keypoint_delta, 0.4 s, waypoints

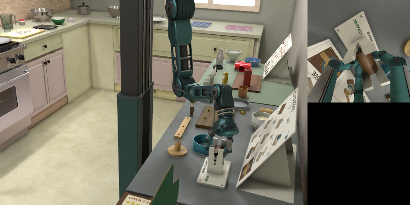R 286 712 1151, -1 100 0, -23 0 97, 25, tips 0 -9 149, 38 22 151, -8 4 148. Base. Camera 1658, 1 40 92, 100 -2 0

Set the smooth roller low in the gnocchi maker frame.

R500511500497499515504499486t502506497i465484485m521500490 B500500500
